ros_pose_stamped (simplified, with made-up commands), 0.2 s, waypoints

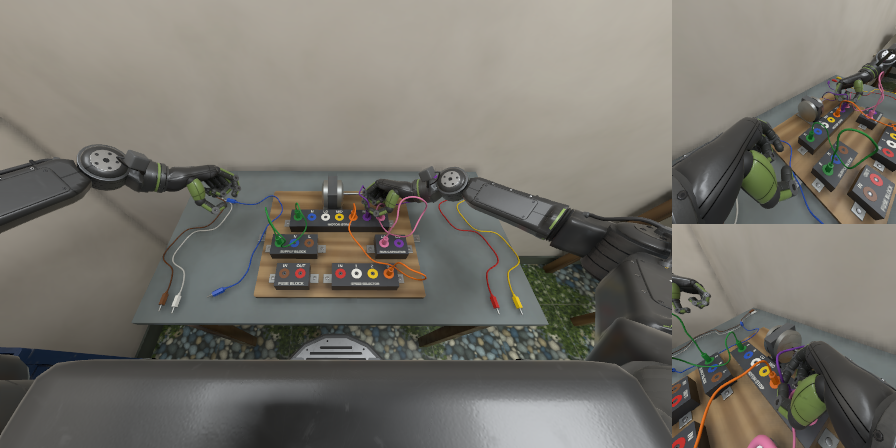R 476 -82 78, -37 65 -66, 87 49 -1, 0, tips 18 38 107, 19 52 108, 7 44 71, -10 40 63, -21 40 57. L 440 251 154, -25 -53 -81, -91 42 0, 12, tips 17 -28 107, 17 -66 108, 6 -44 74, -10 -40 66, -22 -39 60. Base. Head 0 56. Camera 93 1 584, 56 0 -83, 0 -100 0
right_pose: {position: {x: 0.4757, y: -0.0822, z: 0.0785}, orientation: {x: -0.460, y: -0.787, z: -0.205, w: 0.357}}
right_gripper: {position: 0.0000}
right_thumb: {thumb_x: 0.0179, thumb_y: 0.0376, thumb_z: 0.1069}
right_index: {index_x: 0.0194, index_y: 0.0517, index_z: 0.1082}
right_middle: {middle_x: 0.0066, middle_y: 0.0439, middle_z: 0.0708}
right_ring: {ring_x: -0.0099, ring_y: 0.0403, ring_z: 0.0630}
right_little: {little_x: -0.0215, little_y: 0.0397, little_z: 0.0571}
left_pose: {position: {x: 0.4403, y: 0.2513, z: 0.1545}, orientation: {x: 0.512, y: -0.802, z: 0.167, w: 0.261}}
left_gripper: {position: 0.0120}
left_thumb: {thumb_x: 0.0173, thumb_y: -0.0278, thumb_z: 0.1065}
left_index: {index_x: 0.0174, index_y: -0.0661, index_z: 0.1076}
left_middle: {middle_x: 0.0060, middle_y: -0.0436, middle_z: 0.0742}
left_ring: {ring_x: -0.0100, ring_y: -0.0403, ring_z: 0.0661}
left_little: {little_x: -0.0215, little_y: -0.0391, little_z: 0.0597}
base: {forward: 0.0000, left: 0.0000, turn_left: 0.000}
head: {pan: 0.002, tilt: 0.979}

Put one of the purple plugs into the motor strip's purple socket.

right_pose: {position: {x: 0.4754, y: -0.0820, z: 0.0735}, orientation: {x: -0.460, y: -0.787, z: -0.205, w: 0.357}}
right_gripper: {position: 0.0002}
right_thumb: {thumb_x: 0.0177, thumb_y: 0.0421, thumb_z: 0.1045}
right_index: {index_x: 0.0199, index_y: 0.0478, index_z: 0.1064}
right_middle: {middle_x: 0.0066, middle_y: 0.0439, middle_z: 0.0702}
right_ring: {ring_x: -0.0100, ring_y: 0.0403, ring_z: 0.0627}
right_little: {little_x: -0.0213, little_y: 0.0397, little_z: 0.0566}
left_pose: {position: {x: 0.4403, y: 0.2512, z: 0.1545}, orientation: {x: 0.512, y: -0.802, z: 0.167, w: 0.261}}
left_gripper: {position: 0.0123}
left_index: {index_x: 0.0178, index_y: -0.0659, index_z: 0.1074}
left_middle: {middle_x: 0.0059, middle_y: -0.0437, middle_z: 0.0745}
left_ring: {ring_x: -0.0100, ring_y: -0.0401, ring_z: 0.0654}
left_little: {little_x: -0.0208, little_y: -0.0392, little_z: 0.0588}
head: {pan: 0.002, tilt: 0.976}
